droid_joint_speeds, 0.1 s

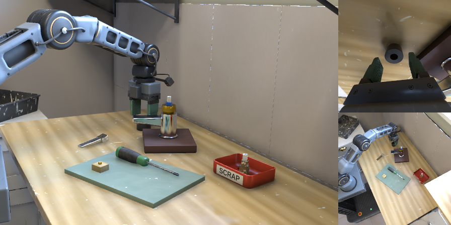R joints -25 56 55 0 70 -1, 611 252 906, 0 0 -100, 42 -91 0, 63. Torso joints 468. Camera 154 -977 1244, 39 89 -25, 92 -40 2

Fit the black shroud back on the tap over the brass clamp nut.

[-0.02, 0.11, -0.01, 0.00, -0.10, 0.02, 0.33, -0.001]
